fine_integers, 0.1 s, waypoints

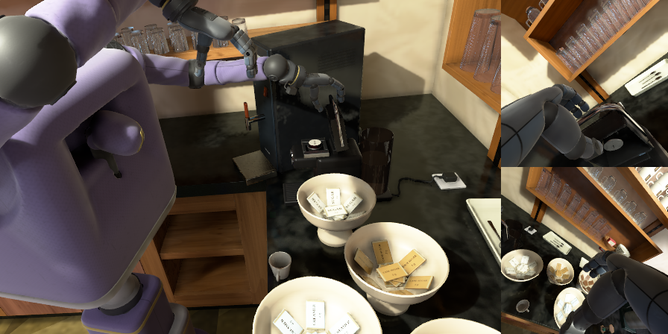R 407 71 1518, 0 0 -100, 100 0 0, 83, tips 17 -11 104, 26 92 107, 7 92 107. L 575 499 1258, 34 14 -93, -87 -33 -37, 50, tips 17 -7 106, 26 -73 107, 7 -73 107. Camera 626 -542 1728, -25 80 -55, 97 23 -11
40735,7117,151813,22221,22204,-42,8260,1666,-1082,10422,2632,9174,10657,718,9174,10657,57518,49925,125798,-23195,15932,-2930,5001,1681,-698,10580,2632,-7260,10660,718,-7260,10660

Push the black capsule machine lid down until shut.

40816,7077,151804,22227,22207,-26,8260,1666,-1081,10422,2632,9174,10657,718,9174,10657,51691,48533,124798,-23202,15933,-2918,5124,1690,-675,10578,2632,-7288,10660,718,-7263,10663
